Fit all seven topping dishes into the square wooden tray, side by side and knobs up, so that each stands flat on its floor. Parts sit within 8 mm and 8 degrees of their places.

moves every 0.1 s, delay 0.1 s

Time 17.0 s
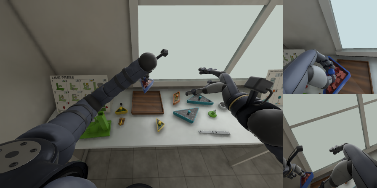C544 R552559331440545566559469575096t515488623i524605624m506606625r490540567l479539560e624590243 L507592381523595521556505418011t515468624i524442626m505441625r490457556l478458551e445591330

R500491499e500489496 L499491499e498488498
hold
L500498500
hold
hold
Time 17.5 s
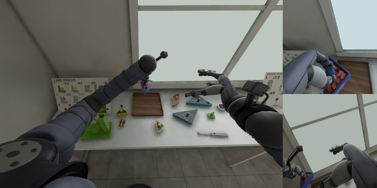C544 R553561331440545566559469575096t515488623i524605624m506606625r490540567l479539560e624591242 L507594381523595521556505418011t515468624i524442626m505441625r490457556l478458551e445592329

R500499500
B502500500
B512500500
B526500501
B539500502
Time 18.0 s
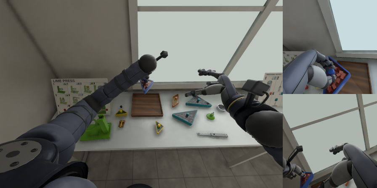C544 R553560331440545566559468575096t515488623i524605624m506606625r490540567l479539560e625591245 L507593381523595522556506418011t515468624i524442626m505441625r490457556l478458551e446592332

B548500503
B553500503
B553500502
B547500502
B537500501
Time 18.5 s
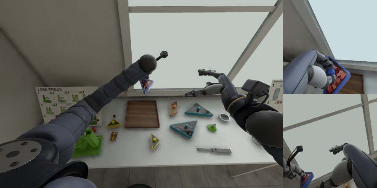C544 R552561331440545566559470575096t515488623i524605624m506606625r490540567l479539560e622591239 L507595381523595521556505418011t515468624i524442626m505441625r490457556l478458551e443592326

B523500501
hold
hold
hold
hold
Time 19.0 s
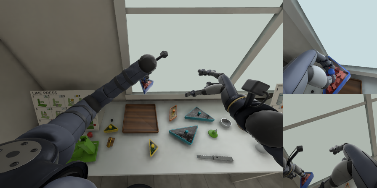C544 R553561331440545566559469575096t515488623i524605624m506606625r490540567l479539560e624591243 L507594381523595522556505418011t515468624i524442626m505441625r490457556l478458551e445592330

hold
hold
hold
hold
hold
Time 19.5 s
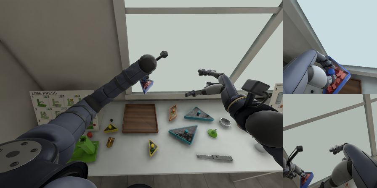C544 R553561331440545566559469575096t515488623i524605624m506606625r490540567l479539560e623591242 L507594381523595521556505418011t515468624i524442626m505441625r490457556l478458551e444592329

hold
L503511502500497500500
L506523505500493500500
L507533506500489500500
L508538506500487500500
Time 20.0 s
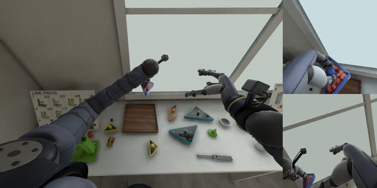C544 R553561331440545566559469575096t515488623i524605624m506606625r490540567l479539560e624591242 L509603383520595524564505423011t515468624i524442626m505441625r490457556l478458551e448596327

L510544507500486500500
L511549508500485500500e522513491
L511551509500484500500e524511491
L511550509500484500500e528509490
L511548508500484500500e531506490
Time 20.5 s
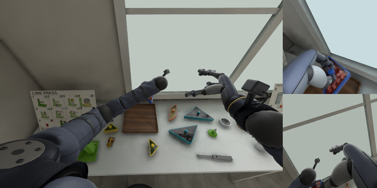C544 R553561331440545566559469575096t515488623i524605624m506606625r490540567l479539560e624591242 L515630388513595528583505445011t515468624i524442626m505441625r490457556l478458551e461603322

L510545508501485500500e533503492
L509537506501488500500
L506526504500491500500
L503513503500495500500
hold
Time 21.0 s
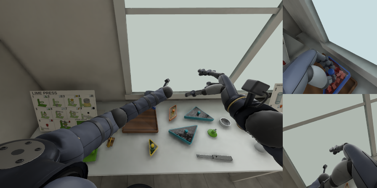C544 R552561331440545566559469575096t515488623i524605624m506606625r490540567l479539560e623591242 L518648391506595530593506463011t515468624i524442626m505441625r490457556l478458551e475603318

hold
hold
hold
hold
L501510500500501500500
L501520501499502501500
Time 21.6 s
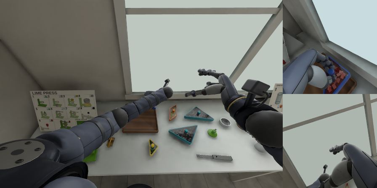C544 R553561331440545566559469575096t515488623i524605624m506606625r490540567l479539560e624591242 L518649391506595530593505463011t515468624i524442626m505441625r490457556l478458551e475603318

L501522501499502501500
L501518501
L499517500
L499516499
L500515499
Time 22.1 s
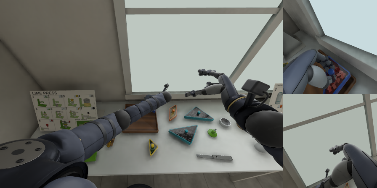C544 R553561331440545566559469575096t515488623i524605624m506606625r490540567l479539560e624591242 L518660392506595529592506461011t515468624i524442626m505441625r490457556l478458551e478604316

L500514499
L500511499
L500508499
L500504500
hold
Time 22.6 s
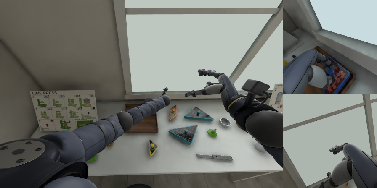C544 R553561331440545566559469575096t515488623i524605624m506606625r490540567l479539560e624591242 L519667392506595529592506461011t515468624i524442626m505441625r490457556l478458551e481604315

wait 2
Lt501486496i498509497m500506497
Lt500495499i499503499m500502499
Lt500501500i500499500m500499500
Lt500502500i500498500m500498500
Lt500503500i500497500m500497500
Lt500504500i500496500m500496500
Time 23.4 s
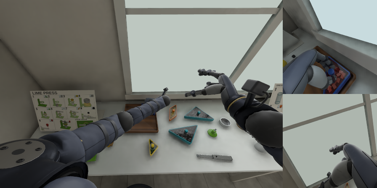C544 R553561331440545566559469575096t515488623i524605624m506606625r490540567l479539560e624591242 L519667392506595529592506461016t515471625i524440626m505439625r490457556l478458551e481604315

Lt500509499i500488499m500489500r500501502l501502502
Lt500509500m501487501r500502506l500501503
Li500493500m501492501r500500505l501502505
Lt500502500m501499500r500501503l500501503
L500499500t500501500r500500502l501502503
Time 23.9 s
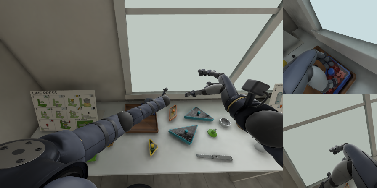C544 R553561331440545566559469575096t515488623i524605624m506606625r490540567l479539560e624591242 L519667392506595529592506461037t515479624i524428625m506427626r490459561l478460555e481604315

L500490500r500500502l501501503
L502480500500502500500t500499500r500500502
L507477498500506500500t500498500r500500502
L511480497501511499500r500500502l500500501e486503505
L515486496501515499500
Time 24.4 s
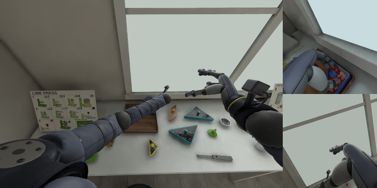C544 R553561331440545566559469575096t515488623i524605624m506606625r490540567l479539560e624591242 L521659391508595529589506455035t515479624i524428626m507428625r490459565l479461558e476605316

L518492495500517500500r500501501
L520495495500517500500
L520495496501517499500
L520495495501518499500
L519495495500518499500
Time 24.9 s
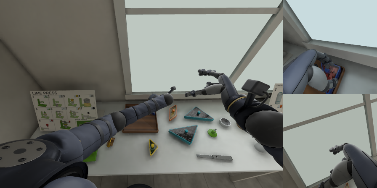C544 R553561331440545566559469575096t515488623i524605624m506606625r490540567l479539560e624591242 L532655389518595526570506429035t515478624i524428626m507428625r490460566l479461559e471607316

L518495496500518499500
L519495496500518499500
L520495496501518499500e494497504
L520496496501517499500e495496505
L519497496500517500500
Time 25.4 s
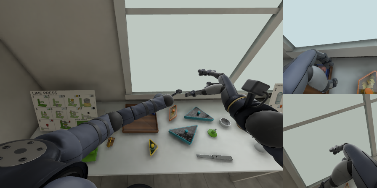C544 R553561331440545566559469575096t515488623i524605624m506606625r490540567l479539560e624591242 L543652386527595519542506409035t515478624i524428626m507428625r490460566l479461559e467606318

L519499495500518500500
L520501496500518499500
L520503496500517499500
L520507496500517499500
L520512496500518499500
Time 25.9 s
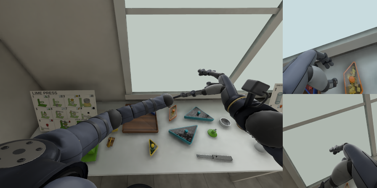C544 R553561331440545566559469575096t515488623i524605624m506606625r490540567l479539560e624591242 L554653383532594509510506401035t515478624i524428626m507428625r490460566l479461559e468605319

L519514496500517499500
L517514496500516499500
L514511497500513499500
L511507498500510499500
L506504499
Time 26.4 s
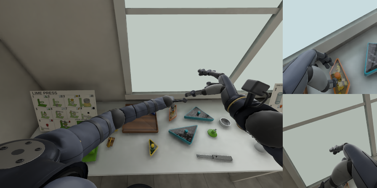C544 R553561331440545566559469575096t515488623i524605624m506606625r490540567l479539560e624591242 L564660381534594498479506402035t515478624i524428626m507428625r490460566l479461559e472604319

hold
hold
hold
L500511499
L500522499
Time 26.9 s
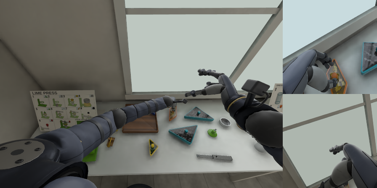C544 R553561331440545566559469575096t515488623i524605624m506606625r490540567l479539560e624591242 L565662381534594498478506403035t515478624i524428626m507428625r490460566l479461559e474604318

L501520499
L501512500
L500506499
hold
hold
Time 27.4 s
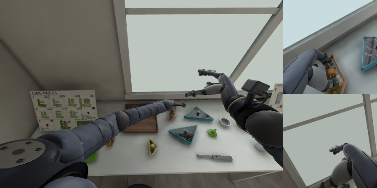C544 R553561331440545566559469575096t515488623i524605624m506606625r490540567l479539560e624591242 L565669381534594498478506403035t515478624i524428626m507428625r490460566l479461559e476605316

hold
Lt500496500i500505500m500504500
Li500506500m500505500
Lt500496500i500506500m500505500
Lt500496500i500506500m500505500
Lt500496500i500506500m500505500
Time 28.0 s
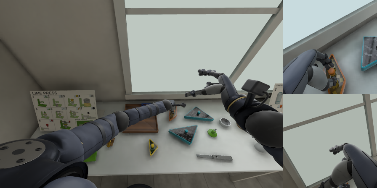C544 R553561331440545566559469575096t515488623i524605624m506606625r490540567l479539560e624591242 L565669381534594498478506403025t515474624i524435626m507434625r490460566l479461559e476605316

Lt500496500i499506500m500505500
Lt500496500i499507499m500505500
Lt500496500i500501499m500505500
Lt500501500m500505500
Lt500495499i499504499m500501499
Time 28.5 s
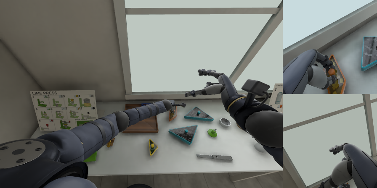C544 R553561331440545566559469575096t515488623i524605624m506606625r490540567l479539560e624591242 L565669381534594498478506403015t515470625i524440625m507440626r490460566l479461559e476605316

Lt501488496i499507498m499504497r500499498l500499498
Lt501488497r500500497l501500497
Lt501487496i499507498m500504498r500500497l501499497
Lt501487496m500505498r500500497l501499497
Lr500500497
Lt501487496i498508497r500500497l500500498
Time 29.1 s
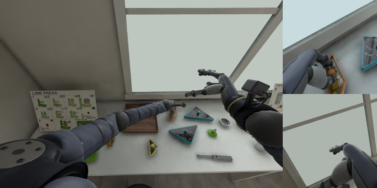C544 R553561331440545566559469575096t515488623i524605624m506606625r490540567l479539560e624591242 L565669381534594498478506403012t515469624i524442625m506441625r490460562l479460555e476605316

L500499500r500500497l500500498
L500494500e496496505
L500487500r500499497l500499498e493495507
L500477501t502485496m500506498
L500468501t502484495i498509497
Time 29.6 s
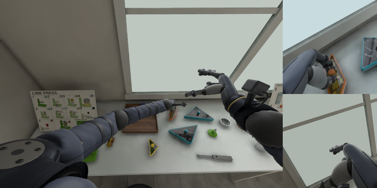C544 R553561331440545566559469575096t515488623i524605624m506606625r490540567l479539560e624591242 L565663380534594498478506403012t515469624i524442625m506441625r490459557l479459552e473603318

L499460500t502482494i498510497m500507497r500499499l500499499
L496456500500498500500
L488458502500492500500r499498499
L479465503499486500500
L475473503499483500500
